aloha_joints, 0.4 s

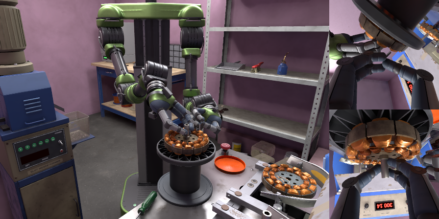R joints -24 44 78 -21 -63 -97, 796 115 202, 51 61 -61, -77 64 0, 7, tips 0 -13 145, 12 14 147, -12 9 147. L joints 0 11 106 -13 -37 -50, 741 169 198, 87 -46 17, 48 75 -46, 0, tips 0 6 128, 12 -5 131, -12 -4 129. Torso joints 596. Camera 1413 36 480, -94 3 -33, 3 100 0
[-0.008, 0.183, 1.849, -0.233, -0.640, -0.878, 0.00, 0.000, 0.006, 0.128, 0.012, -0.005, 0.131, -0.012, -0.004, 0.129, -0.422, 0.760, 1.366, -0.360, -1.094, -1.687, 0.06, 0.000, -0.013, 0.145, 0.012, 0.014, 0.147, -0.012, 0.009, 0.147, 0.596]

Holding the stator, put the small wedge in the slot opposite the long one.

[0.056, 0.183, 1.978, -0.101, -0.873, -1.117, 0.00, 0.000, 0.004, 0.127, 0.012, -0.002, 0.129, -0.012, -0.004, 0.129, -0.422, 0.759, 1.367, -0.359, -1.093, -1.689, 0.00, 0.000, -0.006, 0.142, 0.012, 0.006, 0.144, -0.012, 0.007, 0.146, 0.596]
